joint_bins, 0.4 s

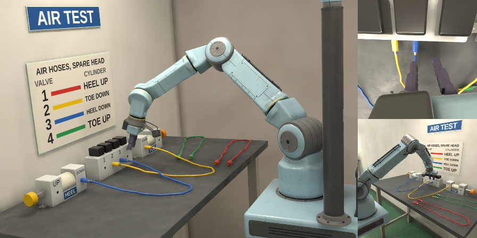R joints 28 48 41 86 -52 48 -1, 699 -23 915, 32 7 -95, 24 -97 1, 27. Torso joints 468. Base. Camera -247 1396 1346, 45 -87 -20, -89 -45 -7

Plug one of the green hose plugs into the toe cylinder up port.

168 132 158 140 134 136 44 97 128 128 128 128
